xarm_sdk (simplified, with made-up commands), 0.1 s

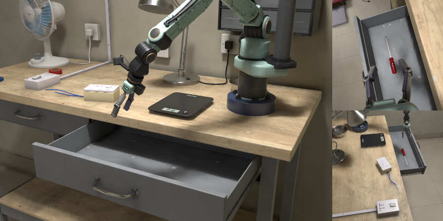R 482 86 230, 32 -32 -89, -71 -71 0, 52. Camera 658 1141 617, -27 -90 -35, -96 29 0
arm.set_servo_cartesian([482.4, 86.2, 229.9, -180.0, -26.8, -44.9])
arm.set_gripper_position(483)

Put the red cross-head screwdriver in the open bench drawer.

finish()
